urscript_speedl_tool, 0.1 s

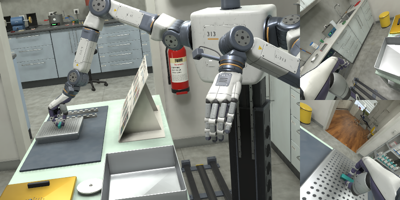R -466 574 1643, -4 100 -1, -100 -4 -1, 1, tips 14 35 123, 16 56 124, 6 44 67, -10 41 59, -21 38 54. L 134 383 940, 0 100 0, 52 0 86, 96, tips 15 12 123, 21 -106 124, 4 -106 125, -13 -107 122, -28 -104 102. Base. Camera 631, -3 30 95, 99 11 0

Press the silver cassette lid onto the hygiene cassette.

speedl(in_tool([0.000, 0.003, -0.054, 0.00, 0.00, 0.00]), a=5) # right
rq_move(255) # right
set_thumb([-0.005, -0.040, 0.006]) # right
set_index([-0.010, 0.050, 0.015]) # right
set_middle([0.000, 0.000, 0.000]) # right
set_ring([0.000, 0.000, 0.000]) # right
set_little([0.000, 0.000, 0.000]) # right
speedl(in_tool([0.000, 0.000, 0.000, 0.00, 0.00, 0.00]), a=5) # left
rq_move(0) # left
set_thumb([0.000, 0.000, 0.000]) # left
set_index([0.000, 0.000, 0.000]) # left
set_middle([0.000, 0.000, 0.000]) # left
set_ring([0.000, 0.000, 0.000]) # left
set_little([0.000, 0.000, 0.000]) # left
set_base([0.000, 0.000, 0.00])
